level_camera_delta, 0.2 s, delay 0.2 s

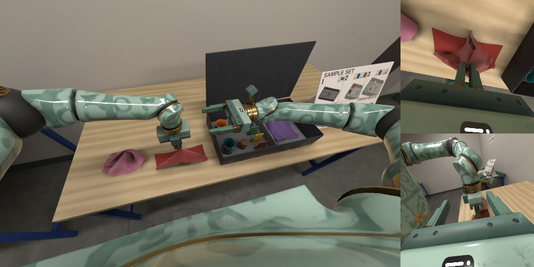R 28 335 286, -98 1 -22, -22 1 98, 85. L -94 482 277, 0 100 0, 97 0 23, 9. Base. Head -14 55. Camera 605, 0 82 57, 100 0 0

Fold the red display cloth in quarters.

R500500500 L499463499500504500496 B500500500
